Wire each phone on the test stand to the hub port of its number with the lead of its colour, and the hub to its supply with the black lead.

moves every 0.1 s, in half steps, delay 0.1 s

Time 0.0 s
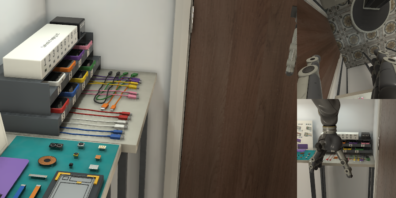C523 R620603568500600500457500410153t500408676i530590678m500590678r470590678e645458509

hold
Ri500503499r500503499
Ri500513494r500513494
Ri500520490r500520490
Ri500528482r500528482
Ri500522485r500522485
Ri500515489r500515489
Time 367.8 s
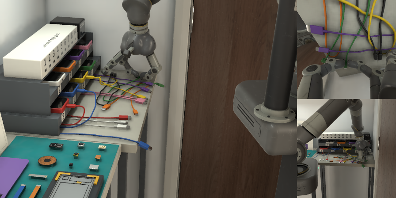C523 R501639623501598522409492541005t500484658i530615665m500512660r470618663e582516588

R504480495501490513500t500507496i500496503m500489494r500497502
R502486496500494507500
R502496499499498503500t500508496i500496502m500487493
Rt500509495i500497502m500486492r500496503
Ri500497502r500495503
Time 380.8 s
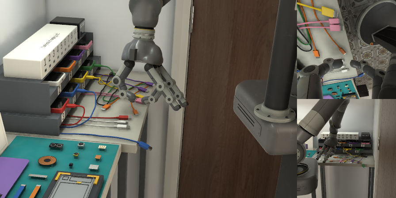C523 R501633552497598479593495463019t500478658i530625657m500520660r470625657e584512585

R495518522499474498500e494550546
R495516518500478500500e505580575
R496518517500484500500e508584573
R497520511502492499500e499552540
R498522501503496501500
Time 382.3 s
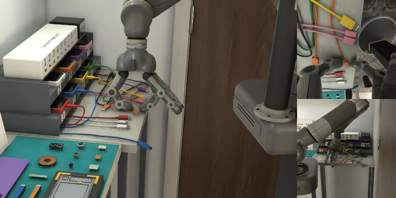C523 R499641557502598479599495484015t500480658i530625657m500518660r470625657e583530600

Rt500504500m500495500
Rm500495500
Rt500503500m500495500
Rt500501499i500499501m500496498r500499500
Rt500506496i500495504m500488492r500496503
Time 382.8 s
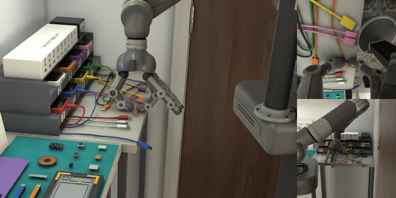C523 R499641557502598479599495484006t500483658i530625657m500513661r470625657e582530600

R502502499t500511493i500493506m500480486r500493506
Rt500509494i500493506m500484489r500492506
Rt500507496i500492506m500488493r500492506
R500500500t500508495i500492506m500485491r500492506
R500494500t500509494i500492506m500484490r500492505
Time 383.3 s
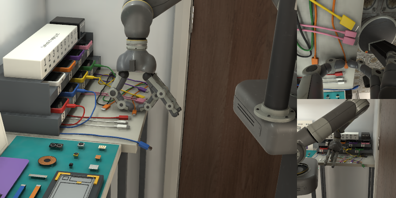C523 R499641557502598479599495484005t500484657i530615665m500512660r470615665e582530600

R500488500t500510494i500492505r500492505
R501484497500502500500t500512493i500492505m500482489r500492505
R500482493500504500500r500492505
R499480487500506500500i500494503m500481489r500492505
R498482482500508500500t500513492i500495503r500492504
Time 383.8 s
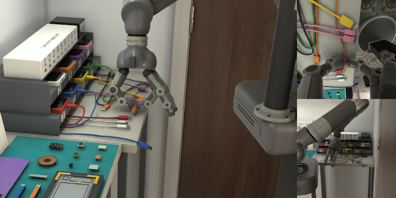C523 R499638556501598479598495482005t500484658i530605672m500512660r470603672e584528599

R500490488i500495502m500480488
R500496496500502500500i500496502m500480487r500496502
Rt500514491m500479486r500497501
Ri500496502m500478486
Rt500515491i500497501
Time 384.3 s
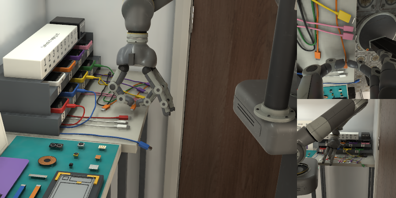C523 R499636554501598479598495479005t500484658i530598675m500511660r470595676e584527598

Rm500478485
hold
R500500500
R497504502500498500500
R492508505
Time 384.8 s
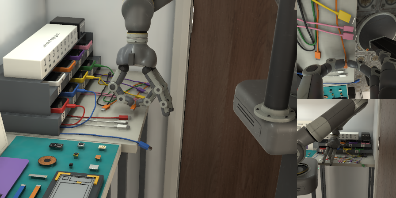C523 R499636554501598479598495479004t500484658i530595676m500511660r470594676e583527598

R488512507500496500500
R489514509500496500500
R490514506
R493512504500498500500
R497512502
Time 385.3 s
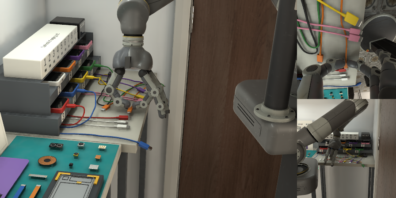C523 R496640556501598479598495482004t500484658i530595676m500511660r470594676e580530599

R498510501
R500504500
hold
hold
Rt500513491i500499500m500480487
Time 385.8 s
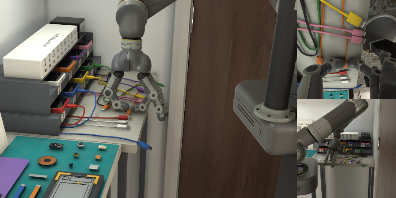C523 R496641556502598479598495482004t500484658i530595676m500511660r470594676e579531599

Rt500506496m500490495
Rt500499500i500501500m500500501
Rt500498500i500501500m500502500
Rt500497500m500503500
hold
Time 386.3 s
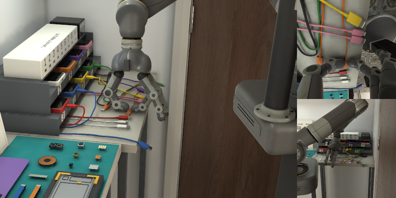C523 R496641556502598479598495482006t500483658i530596676m500512661r470594676e579531599

Rt500499500i500514492m500502500r500514493
Rt500501500i500519489r500517491
Ri500520488r500517490
Ri500517488r500516489
R501500497i500511491r500514490
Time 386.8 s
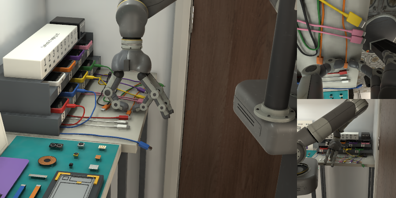C523 R496641556502598479598495482009t500482658i530615665m500514661r470611667e579531599

R500500496i500507494r500511492
Ri500504497
R500500500r500502498
Ri500501499
hold
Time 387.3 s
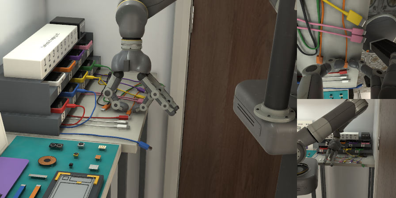C523 R496641556502598479598495482009t500483658i530625657m500514661r470623659e579531599

Rr500503497
hold
hold
R501500497
hold
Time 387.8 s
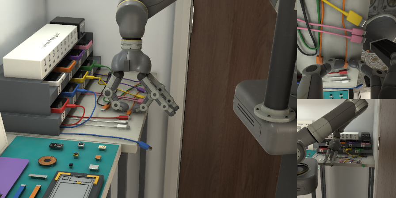C523 R496641556502598479598495482009t500483658i530625657m500514661r470622659e579531599

hold
hold
R499502498t500505500m500494500r500503498
hold
R500502500t500502500m500498499
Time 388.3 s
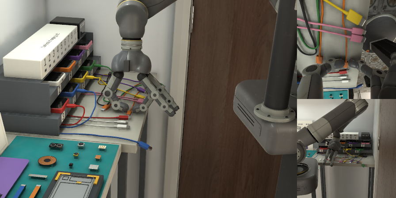C523 R496641555501598479598495482006t500484658i530625657m500513661r470623658e579531599

Rt500502498i500498502m500494496r500499501
Ri500495504r500496503
Rt500503498i500494505m500493497r500494505
Ri500495504
R500500500i500496503r500497503
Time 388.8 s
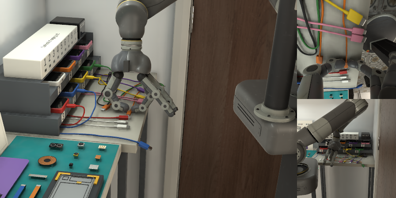C523 R496641555501598479598495482005t500484658i530620661m500512660r470620661e579531599

R500496500
R500490500
R501482497500502500500t500504498i500499501m500494497r500499500
R501478494500504500500i500498502m500493496r500501499
R500478486500506500500t500505497i500497502r500499500
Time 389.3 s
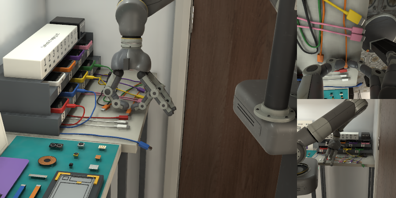C523 R496638555501598479598495481005t500484658i530617663m500512661r470617664e580529598

R498480478500508500500t500506497i500497503m500492495r500496503
R498486485i500497502m500491495r500495504
Rt500507496i500497502m500490494r500495503
R500500500i500499500m500489494r500496502
Rt500508496i500497502r500497502
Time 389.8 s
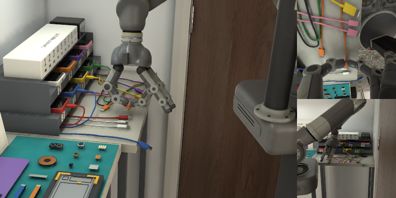C523 R495635552500598479597495477005t500484658i530612667m500512661r470612667e580527597

Rm500488493r500498502
hold
R501500497t500509495i500497502m500486492r500497502
R497498483500502500500
R493494467498504501500t500510494i500496502m500485491
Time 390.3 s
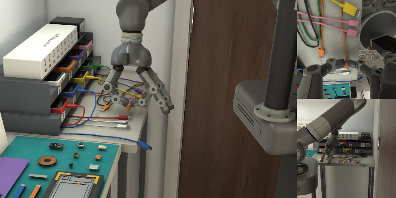C523 R495635551500598479597495477004t500485658i530609669m500512661r470609669e579527596

R489492453498506501500m500484490r500497501
R485490443500510500500t500511493i500497502m500483490r500497502e477496486
R480482437498520501500
R474472440497532502500i500497502m500482489r500497502
R472460485496552500500
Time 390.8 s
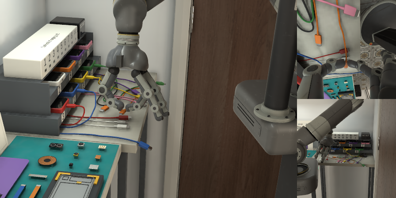C523 R491632536497597477593495465004t500485658i530605671m500512661r470605671e574524591

R467450535496570500500t500512492i500497502m500481488
R464452567495576503500t500513492i500497502m500480487r500497501
R465458576496572505500
R465468579499568506500t500514491m500479486r500496502
R462476578500564504500
